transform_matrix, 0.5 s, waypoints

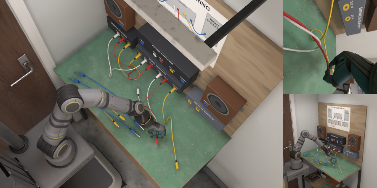R 426 -251 53, -34 -33 -88, 69 -72 0, 0, tips 15 30 92, 16 45 92, 5 37 53. Base. Camera 86 -510 1593, 26 28 -92, 73 -68 0
matrix: 0.635 0.693 -0.341 0.426 0.610 -0.721 -0.329 -0.251 -0.474 0.001 -0.881 0.053; gripper: 0.000; thumb: 0.015 0.030 0.092; index: 0.016 0.045 0.092; middle: 0.005 0.037 0.053
base: 0.000 0.000 0.000

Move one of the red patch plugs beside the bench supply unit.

matrix: 0.357 0.934 0.021 0.510 0.730 -0.265 -0.630 -0.170 -0.583 0.240 -0.776 0.127; thumb: 0.018 0.049 0.079; index: 0.020 0.027 0.078; middle: 0.005 0.038 0.052
